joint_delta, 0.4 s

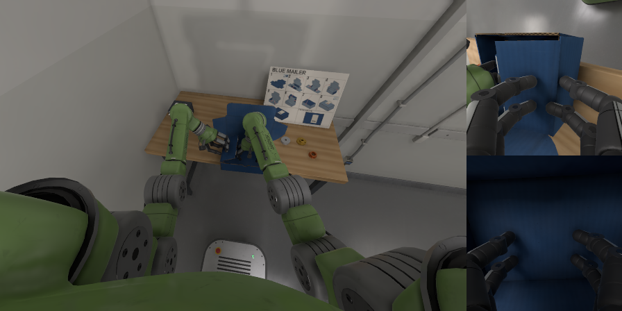R joints -21 14 58 22 38 -115 -31, 565 -8 887, 1 0 -100, 0 100 0, 72, tips 18 -44 147, 18 44 146, -18 44 146, -18 -45 146. L joints 10 -3 76 27 85 -128 -45, 545 121 963, 2 -62 -79, -2 79 -62, 28, tips 18 26 145, 18 -17 143, -18 -18 144, -18 10 140. Torso joints 743. Base. Head 8 56. Camera 97 11 1578, 56 8 -83, 14 -99 0

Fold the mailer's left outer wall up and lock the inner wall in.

R499508475497492519490503t500500500i500504502m500500500r500511501 L492507488500481507499532t500510501i500478503m500480503r500542507 T499 B500500500
